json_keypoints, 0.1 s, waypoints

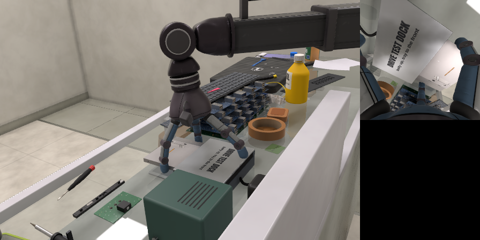R 518 -555 43, 0 15 -99, -1 -99 -15, 142, tips 0 -106 130, 72 41 145, -67 45 145. Camera 1038 -217 400, -74 -54 -40, -56 82 -7
{"arm": {"points": [518.2, -572.4, 162.0, 519.2, -474.5, 55.3, 517.5, -634.8, 31.3], "thumb": [0.0, -105.6, 129.6], "index": [71.6, 40.8, 144.8], "middle": [-66.5, 45.0, 145.0]}}

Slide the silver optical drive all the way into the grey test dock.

{"arm": {"points": [518.5, -570.6, 162.6, 519.2, -472.1, 56.8, 517.6, -631.3, 31.4], "thumb": [0.0, -105.7, 129.5], "index": [45.1, 34.0, 151.0], "middle": [-36.5, 37.5, 149.0]}}
